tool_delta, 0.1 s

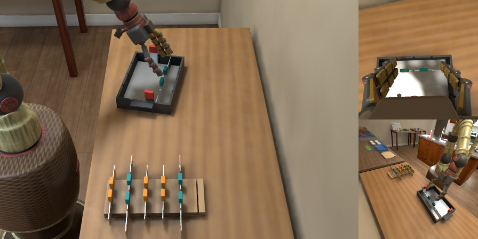R -64 988 1242, 49 87 -9, -18 0 -98, 105. Camera 1121, 0 72 70, 100 1 0

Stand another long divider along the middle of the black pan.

R515545499501500498502
